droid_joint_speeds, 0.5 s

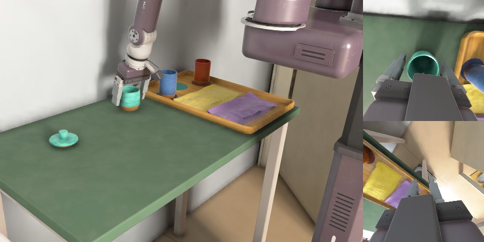R joints 37 10 57 95 1 17 -1, 304 -373 172, 1 0 -100, -60 -80 0, 30. L joints -7 65 23 74 10 1 -10, 542 130 35, 28 -4 -96, -12 -99 0, 89. Torso joints 835. Base. Camera -287 925 480, 55 -72 -41, -77 -63 6

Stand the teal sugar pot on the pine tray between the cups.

[0.00, 0.00, 0.00, 0.00, 0.00, 0.00, 0.00, 0.68, 0.00, 0.05, -0.02, -0.03, -0.02, 0.01, 0.02, 0.05, 0.000, 0.000, 0.000, 0.000]
